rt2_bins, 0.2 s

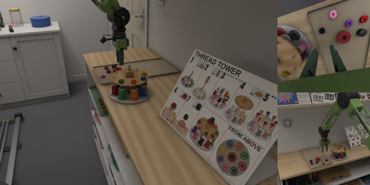R 888 94 914, 0 0 -100, 4 100 0, 36. Base. Camera 535 -995 1369, 34 81 -48, 92 -39 0

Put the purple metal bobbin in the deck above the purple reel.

0 116 163 118 128 128 128 167 128 128 128
